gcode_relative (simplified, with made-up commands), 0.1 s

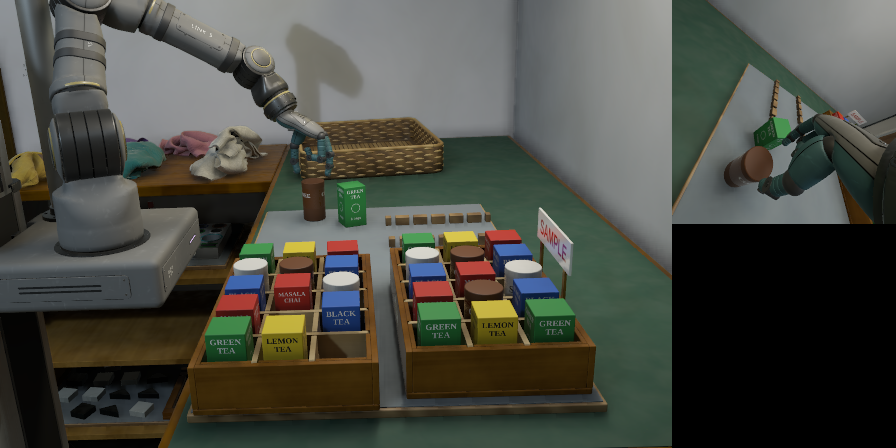R 392 218 114, 0 0 -100, 90 -43 0, 35, tips 13 6 104, 12 72 105, 5 36 62. Base. Camera 477 -1046 415, -3 95 -31, 100 2 -4

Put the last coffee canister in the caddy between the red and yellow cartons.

G91 G1 X0.1 Y0.8 Z-0.5 A0.0 B0.0 C0.0 S35.1
